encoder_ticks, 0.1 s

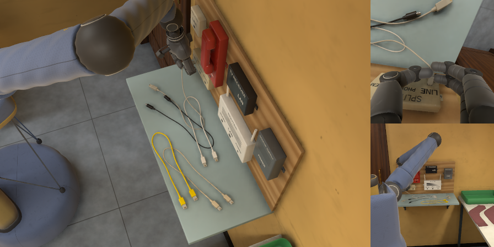R joints -22 128 8 118 -53 11 69, 652 -551 69, 18 -7 -98, 38 93 0, 0, tips 0 -10 156, 15 6 157, -15 14 159. Torso joints 568. Base. Camera -102 -1177 1238, 41 34 -85, 64 -77 0
1795,3499,2145,3396,1445,2172,2829,0,0,-10,156,15,6,157,-15,14,159,568,0,0,2048

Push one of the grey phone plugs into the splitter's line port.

1785,3501,2147,3377,1449,2178,2821,0,0,5,146,15,-5,151,-15,-3,151,568,0,0,2048
